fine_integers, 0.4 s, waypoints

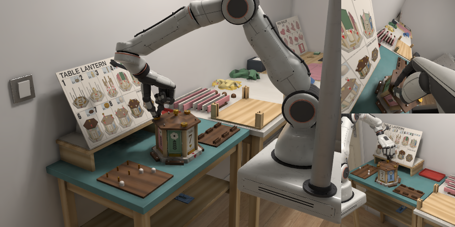R 610 46 173, 0 0 -100, -17 -99 0, 0, tips 20 55 174, 24 78 176, 10 63 98, -14 59 88, -31 58 79. Base. Camera -338 1160 720, 58 -73 -35, -79 -61 -3
61004,4615,17336,31276,-2647,-2,0,2029,5534,17440,2398,7788,17594,961,6321,9842,-1420,5921,8780,-3097,5829,7946,0,0,0

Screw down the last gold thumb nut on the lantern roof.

60834,4733,16807,31292,-2697,-101,1457,2182,4074,17609,2171,9080,17778,959,6312,9799,-1430,5916,8750,-2999,5842,7858,-1,4,3
